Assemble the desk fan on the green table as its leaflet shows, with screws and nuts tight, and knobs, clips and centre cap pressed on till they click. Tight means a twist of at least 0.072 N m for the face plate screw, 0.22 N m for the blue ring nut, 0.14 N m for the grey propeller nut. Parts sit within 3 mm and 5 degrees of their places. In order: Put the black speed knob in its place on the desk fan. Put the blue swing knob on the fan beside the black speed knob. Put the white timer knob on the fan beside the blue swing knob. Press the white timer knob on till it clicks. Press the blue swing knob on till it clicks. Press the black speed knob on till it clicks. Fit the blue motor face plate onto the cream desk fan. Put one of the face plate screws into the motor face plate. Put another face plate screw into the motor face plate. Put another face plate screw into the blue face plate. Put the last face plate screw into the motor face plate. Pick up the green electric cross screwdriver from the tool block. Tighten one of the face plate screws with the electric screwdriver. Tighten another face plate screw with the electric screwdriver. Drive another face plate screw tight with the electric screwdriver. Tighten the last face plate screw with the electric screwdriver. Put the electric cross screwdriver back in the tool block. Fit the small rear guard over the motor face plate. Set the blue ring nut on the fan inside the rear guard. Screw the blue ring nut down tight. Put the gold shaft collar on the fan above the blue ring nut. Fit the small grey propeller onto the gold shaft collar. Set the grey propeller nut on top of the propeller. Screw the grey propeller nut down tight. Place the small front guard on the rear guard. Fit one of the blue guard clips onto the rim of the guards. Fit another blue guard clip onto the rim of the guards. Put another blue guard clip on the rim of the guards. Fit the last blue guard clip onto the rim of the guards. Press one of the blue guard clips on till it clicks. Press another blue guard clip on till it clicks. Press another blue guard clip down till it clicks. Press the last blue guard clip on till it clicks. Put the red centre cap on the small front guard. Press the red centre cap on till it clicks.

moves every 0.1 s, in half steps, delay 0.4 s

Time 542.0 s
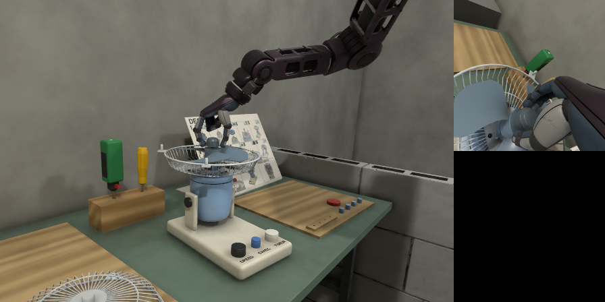C511 R498530432501600500400501501036t512515604i520563605m505564605r492534550l482534545e582464451

R497496497500402500500r500500502
R498496494498392501500
R498496494498382501500r500500502
R498498494498394501500e416510475
R497498497500434500500
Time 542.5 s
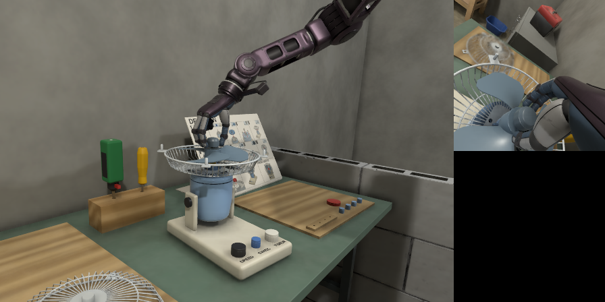C511 R498530433501600501426501433036t512515604i520563605m505564605r492534553l482533549e570456455

R499498498
R502498499502494499500
hold
hold
Rt500503500i500497500m500497500
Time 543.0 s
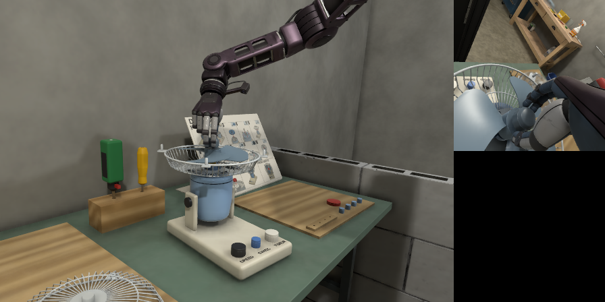C511 R497530432499600499491499400036t512515604i520563605m505564605r492534555l482533550e556458451

R501500497500502500500t500505500i500491500m500490500
R504498498500504500500i500496500
R504498500500506500500t500504500i499496500m500496500
R504498500500506500500t500504500i499501500m500501500
R502500499500508500500t500504500
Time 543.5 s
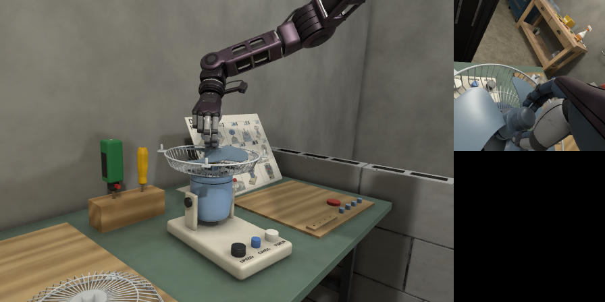C511 R497529432500600500492500400033t512516604i520562605m505562605r492534555l482533550e556458451

R501500497500514500500t500502500i500501500
R501500497502546499500t501505499i500496500m500495499
R503500497502586499500t502513496i499491498m499491497r500500498l500500498
R504500498502614499500t503520493i499489497m499489496
R506500499500624500500r500500498l501500498
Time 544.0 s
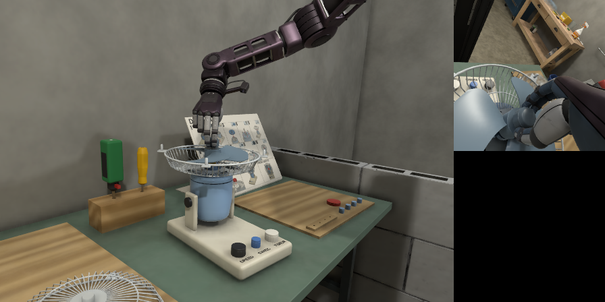C511 R498529433500600499487499401025t512521605i520559605m505558605r492534555l482533550e558458452

R504500500504614505500i499489497m500490496r500500498l501500498
R505500496509604507500m500489496r500500498
R501498493506612504500t503517495i498488497r500500498l500500498
R499498492494634502500r500500498l500500498
R498496494491646504500
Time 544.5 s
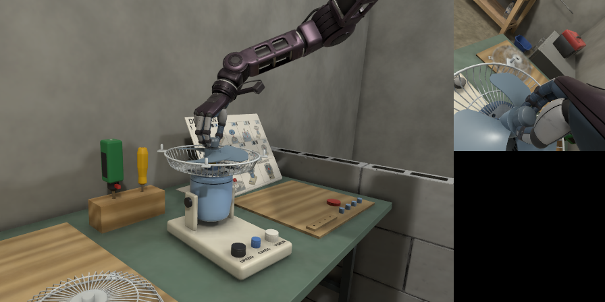C511 R498530433501600501423502437021t512524604i520558605m505556605r492534553l482533548e573454456

R498496496496638506500t505519494r500500498l500501498
R498496496500594504500
R498496494501548502500
Rm500491496r500501498l500501499
hold
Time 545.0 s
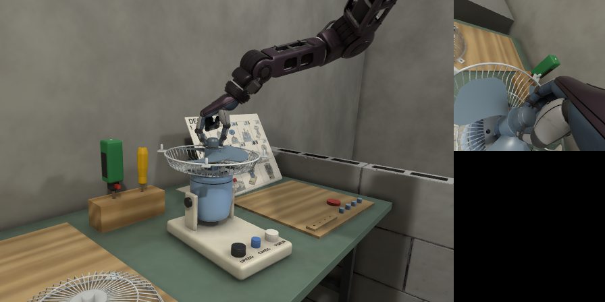C511 R498530433501600499404501529021t511523604i520557605m505555605r492534550l482533545e581469448

hold
R498494496t503512497i499494499m500494498
R498494496503496501500t500502500i500499500m500499500r500500501
R498494496503492501500t500498500i500502500m500502500
R498494496500484500500t500497500i500504500m500504500
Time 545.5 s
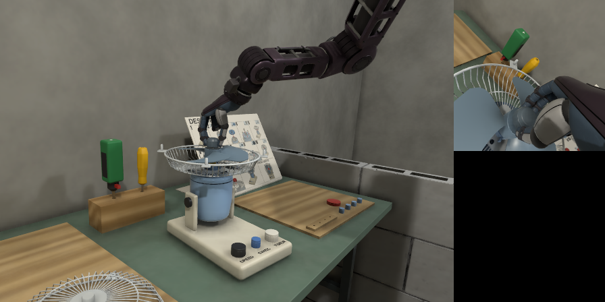C511 R498530433500600499418501557021t511523604i520557605m505555605r492535547l482535543e579473445

R498496496500448500500t501494500i500506500m500506500r500499501l500500501
R499500498499410498500t501494500i500504500m500506500r500500502l501498502
R502502499500390500500t501496500r500499505l500498504
R500500500498388501500l500500503e480418545
R500498500498400501500t501500500l500500503
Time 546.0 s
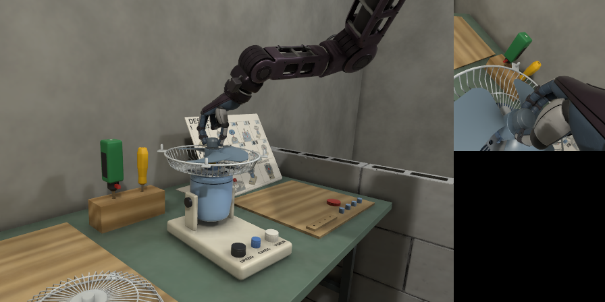C511 R498529432500600500411500545029t511519604i520561605m505560605r492534548l482535543e580470447

R497496503498414501500r500500502
R499498503500422500500
R498498501501420502500r500500502l500500501
R499498498500408500500l500500502
R498498496498396501500
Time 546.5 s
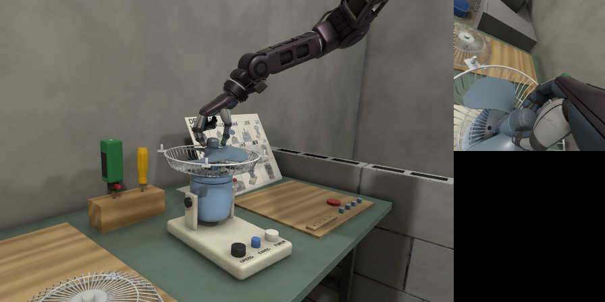C511 R498529432501600500407501464036t512515604i520563605m505564605r492533554l482533548e576454456

R498498494496386502500e423518478
R498498494498386501500
R498496496500420500500
Re466498491
hold
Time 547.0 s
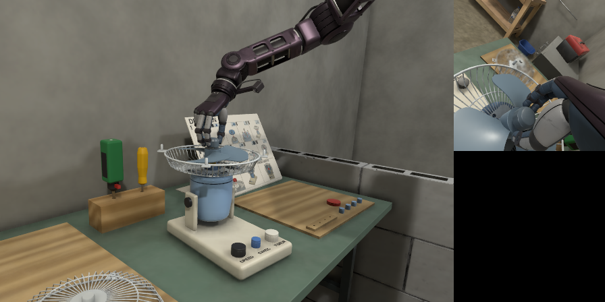C511 R498529433500600500458500409036t513515604i520563605m505564605r492533555l482533550e564456454

hold
R502500499500500500500
hold
hold
hold
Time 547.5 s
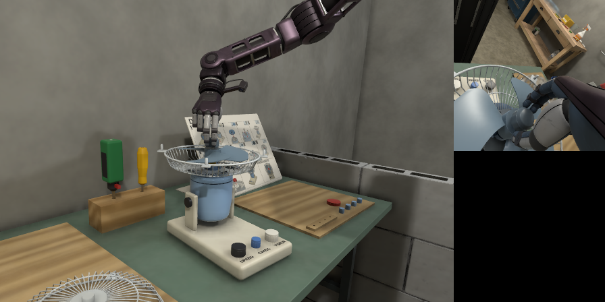C511 R498529433500600500491500400036t513515604i520563605m505564605r492533555l482533550e555456452

Rt500505500i500495500m500490500
R503498497500502500500
R503498497500504500500t500505500i500495500m500495500
R501500497500506500500t500504500i500495500
R502500499502508499500t500500499i500499500m500498499
R501500497502512499500t501507498i499496499m500494498r500501499l500500499
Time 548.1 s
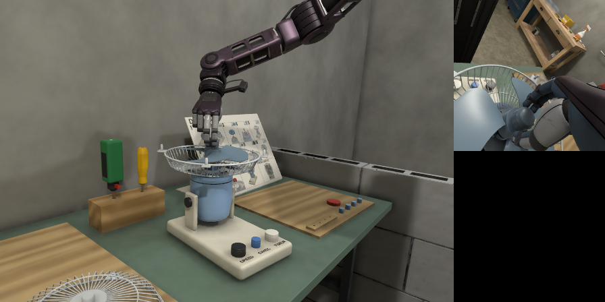C511 R498529433500600499491499400030t513517604i520561605m505559606r492533555l482533550e555456452

R501500497502536499500t501515496i499493498m500490497r500500498l500500498
R500500500500574500500t502520494i499490497m500488495r500500497l501500498
R503500501500606500500t501513497i499494498m500492497l501500498
R503498501500620500500t501514496i499494498m500491497r500500498l501500498
R503500501506614504500t501516496i499492498m499489496r500500498
